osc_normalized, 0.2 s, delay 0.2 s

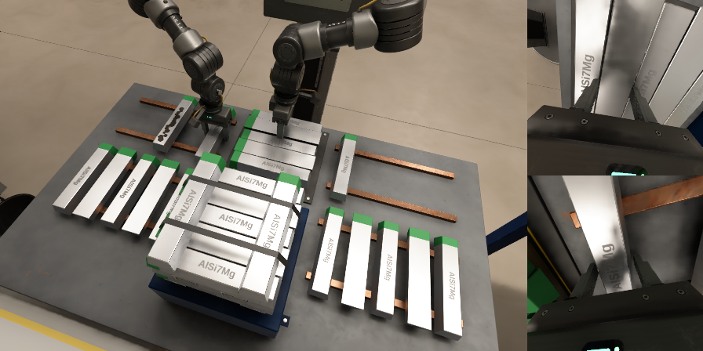R 518 -223 20, 0 0 -100, -1 -100 0, 62. L 478 -3 84, 0 0 -100, 100 -1 0, 54. Base. Camera 1132 115 788, -54 -15 -83, -29 96 2

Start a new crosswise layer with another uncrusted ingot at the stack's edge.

[-0.002, 0.003, 0.000, 0.004, 0.005, -0.001, 0.75, 0.003, -0.002, 0.003, 0.004, 0.005, -0.001, -0.25, 0.000, 0.000, 0.000]
